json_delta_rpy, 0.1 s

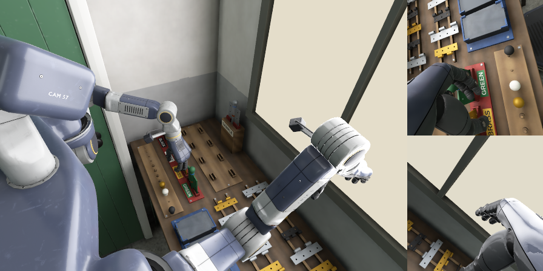R 581 -198 1259, 0 0 -100, 100 0 0, 96, tips 15 -12 123, 21 106 124, 4 106 125, -13 107 122, -28 104 102. L 381 289 1009, -10 39 -91, -24 88 41, 35, tips 15 -22 124, 23 -72 126, 6 -72 125, -10 -40 66, -22 -39 59. Base. Camera 111 -338 1749, 42 63 -66, 83 -55 0

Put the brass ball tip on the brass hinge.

{"left": {"position": {"x": -5.3, "y": 3.6, "z": -9.6}, "rotation": {"roll": 0.0, "pitch": -0.1, "yaw": 10.3}}}
